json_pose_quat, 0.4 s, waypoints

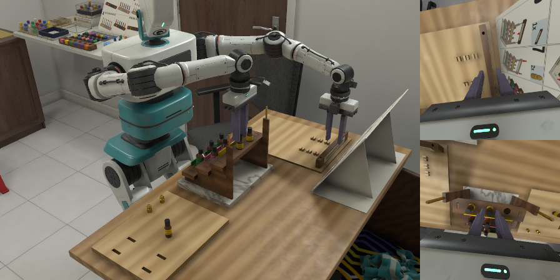R 460 -8 197, -1 0 -100, 8 -100 0, 29. L 620 367 72, 0 0 -100, 100 7 0, 36. Base. Camera 1242 -1005 922, -58 64 -51, 75 66 -3
{"right": {"position": [0.460, -0.008, 0.197], "rotation": [0.002, -0.999, -0.040, 0.003], "gripper": 0.029}, "left": {"position": [0.620, 0.367, 0.072], "rotation": [0.003, -0.682, -0.731, 0.000], "gripper": 0.036}, "base": [0.000, 0.000, 0.000]}

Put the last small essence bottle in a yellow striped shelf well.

{"right": {"position": [0.463, -0.052, 0.216], "gripper": 0.034}, "left": {"position": [0.619, 0.367, 0.072]}}
